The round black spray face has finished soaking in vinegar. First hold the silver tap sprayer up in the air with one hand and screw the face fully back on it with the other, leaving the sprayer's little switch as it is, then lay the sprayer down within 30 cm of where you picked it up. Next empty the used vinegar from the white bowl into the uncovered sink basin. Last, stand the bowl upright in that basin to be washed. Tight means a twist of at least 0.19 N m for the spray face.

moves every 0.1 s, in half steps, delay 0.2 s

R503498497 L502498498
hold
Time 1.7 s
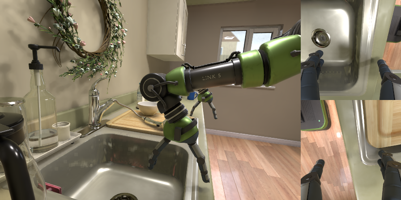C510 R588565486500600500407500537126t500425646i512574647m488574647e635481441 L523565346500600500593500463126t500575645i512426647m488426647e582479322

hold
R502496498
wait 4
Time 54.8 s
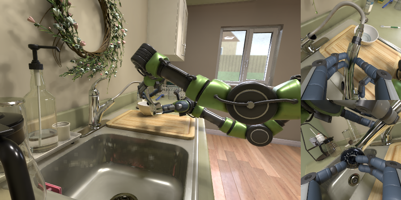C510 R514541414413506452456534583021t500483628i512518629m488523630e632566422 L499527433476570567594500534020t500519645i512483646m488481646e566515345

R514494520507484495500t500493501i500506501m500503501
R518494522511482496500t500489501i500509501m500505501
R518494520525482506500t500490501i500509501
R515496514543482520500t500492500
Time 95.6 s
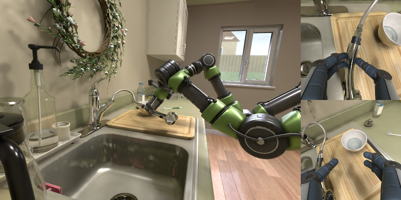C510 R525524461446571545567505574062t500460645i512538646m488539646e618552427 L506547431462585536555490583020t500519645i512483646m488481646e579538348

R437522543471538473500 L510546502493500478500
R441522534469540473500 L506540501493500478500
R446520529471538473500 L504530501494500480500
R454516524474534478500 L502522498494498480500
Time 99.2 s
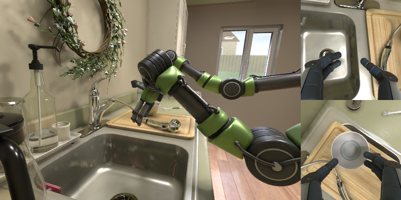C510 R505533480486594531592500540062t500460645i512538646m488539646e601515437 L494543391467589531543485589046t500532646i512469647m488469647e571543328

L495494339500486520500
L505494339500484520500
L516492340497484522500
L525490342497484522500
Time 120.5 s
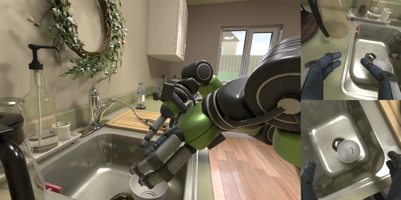C510 R512552371472594521560500580126t500409636i512589637m488589637e609546386 L501539313430570515521501598046t500532646i512469647m488469647e589568292

hold
hold
hold
hold
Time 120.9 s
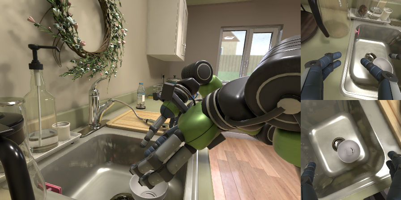C510 R512552371472594521560500580126t500409636i512589637m488589637e609546386 L501539313430570515521501598046t500532646i512469647m488469647e589568292

hold
hold
hold
hold
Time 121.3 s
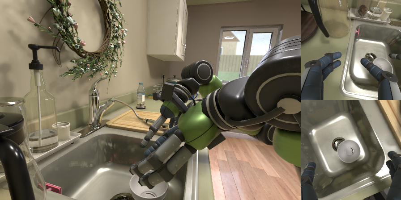C510 R512552371472594521560500580126t500409636i512589637m488589637e609546386 L501539313430570515521501598046t500532646i512469647m488469647e589568292

done
